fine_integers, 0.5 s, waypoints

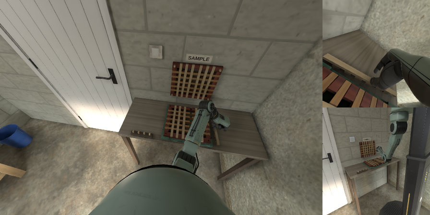R 579 -395 48, -1 -9 -100, -15 -98 9, 7, tips 20 37 149, 21 75 150, 8 52 89, -14 49 79. Base. Head 1 49. Camera 108 1 796, 65 1 -76, 2 -100 0
57922,-39481,4770,30455,-2375,-76,735,1965,3741,14888,2135,7532,14991,777,5239,8918,-1379,4889,7914,0,0,0,223,8564

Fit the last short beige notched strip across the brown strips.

57944,-38664,4902,30858,-2414,-36,723,1987,3685,14887,2125,7460,14987,778,5255,8864,-1377,4883,7874,-2,1,-1,223,8591
